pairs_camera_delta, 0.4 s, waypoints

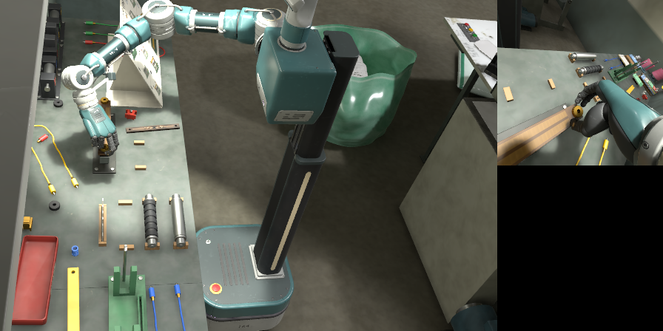R -431 -60 1758, -18 67 72, 70 60 -38, 33, tips 16 23 124, 24 71 126, 6 72 125, -10 41 61, -22 40 55. Base. Camera 1389, 18 -68 -72

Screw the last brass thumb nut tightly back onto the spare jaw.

position x=-1 y=+1 z=-2 rotation rx=+9.4 ry=-36.2 rz=-38.8 grip=+1 thumb thumb_x=-1 thumb_y=+0 thumb_z=+0 index index_x=+0 index_y=+0 index_z=+0 middle middle_x=+0 middle_y=+0 middle_z=+0 ring ring_x=+0 ring_y=+0 ring_z=+3 little little_x=+0 little_y=+0 little_z=+3 | base forward=+0 left=+0 turn_left=+0.0
